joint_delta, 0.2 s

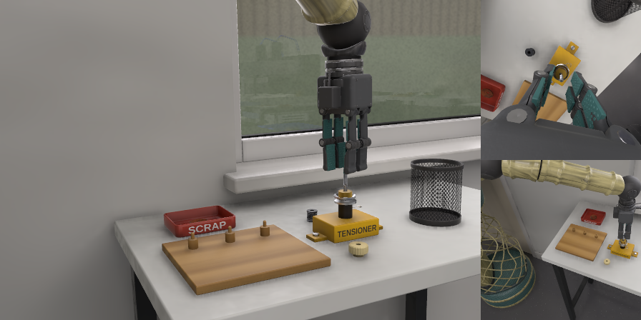R joints 127 45 12 64 -41 -64 -162, 822 -698 1066, 0 -1 -100, -48 -88 1, 32. Torso joints 737. Base. Camera -9 -852 1222, 91 38 -18, 38 -92 -4

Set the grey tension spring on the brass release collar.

R494479510489512488510501 B500500500
